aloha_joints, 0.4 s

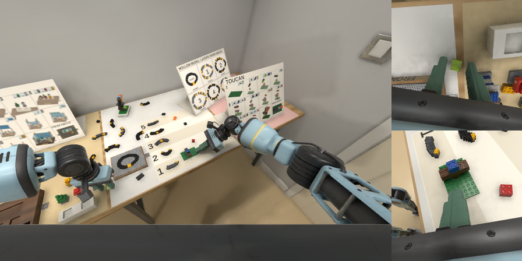R joints 77 16 -78 50 -59 66 -93, 532 -13 18, -22 76 -60, 96 28 0, 0. L joints 92 72 -105 119 69 -67 -116, 354 358 23, 0 1 -100, -20 98 1, 30. Torso joints 469. Base. Head 0 48. Camera 150 0 587, 67 0 -74, 0 -100 0
[1.600, 1.253, -1.831, 2.080, 1.203, -1.167, -2.020, 0.28, 1.348, 0.273, -1.362, 0.865, -1.025, 1.146, -1.629, 0.00, 0.469, 0.000, 0.000, 0.000, -0.001, 0.837]

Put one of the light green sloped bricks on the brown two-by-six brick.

[1.582, 1.243, -1.836, 2.065, 1.188, -1.148, -2.017, 0.28, 1.346, 0.269, -1.367, 0.859, -1.030, 1.144, -1.631, 0.00, 0.469, 0.000, 0.000, 0.000, 0.000, 0.837]
